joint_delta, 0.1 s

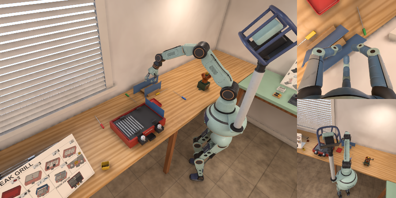R joints 21 38 81 19 39 -23, 636 -200 174, 38 5 -92, 91 -20 36, 29, tips 0 -22 146, 19 11 146, -19 11 146. Torso joints 317. Base. Camera 473 1170 1103, 8 -76 -64, -99 -14 4

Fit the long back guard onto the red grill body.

R562576386581572534501i500500500m500500500 B500500500
